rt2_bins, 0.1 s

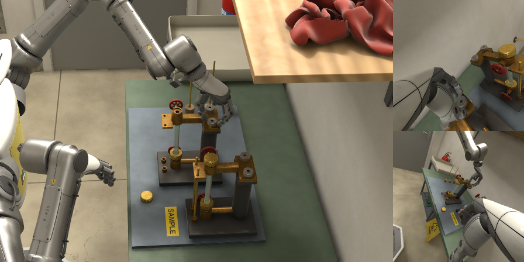R 312 -260 298, 0 0 -100, 79 61 0, 104, tips 9 -10 133, 25 112 135, 7 113 135, -11 113 131. L 682 15 260, -1 0 -100, -93 37 1, 32, tips 15 -27 134, 26 -75 135, 6 -75 135, -11 -43 71. Base. Camera 386 -1307 1472, 14 72 -68, 99 -14 5

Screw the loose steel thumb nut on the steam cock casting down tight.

0 128 128 128 128 128 128 0 128 128 128 128 128 128 128 128 128 128 128 128 127 128 128 127 128 166 173 128 128 128 128 128 128 128 128 128 128 128 128 128 128 128
